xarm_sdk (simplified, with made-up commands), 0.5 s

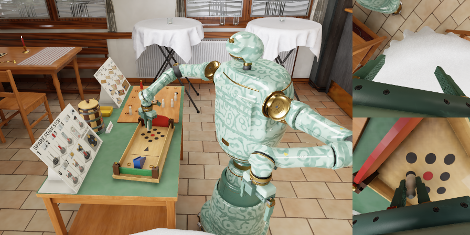R 405 -438 67, 1 0 -100, -41 91 0, 20. L 337 422 199, 0 0 -100, 0 100 0, 110. Base. Camera 868 882 942, -38 -77 -51, -89 45 -2
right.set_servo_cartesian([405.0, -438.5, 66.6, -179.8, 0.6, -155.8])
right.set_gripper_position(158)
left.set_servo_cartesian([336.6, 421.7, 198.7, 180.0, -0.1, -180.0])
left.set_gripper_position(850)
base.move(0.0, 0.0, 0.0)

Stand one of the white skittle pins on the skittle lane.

right.set_servo_cartesian([406.6, -438.5, 50.7, -179.8, 0.6, -155.8])
right.set_gripper_position(0)
left.set_servo_cartesian([336.7, 421.8, 198.7, 180.0, 0.0, -180.0])
base.move(0.1, 0.3, 0.0)
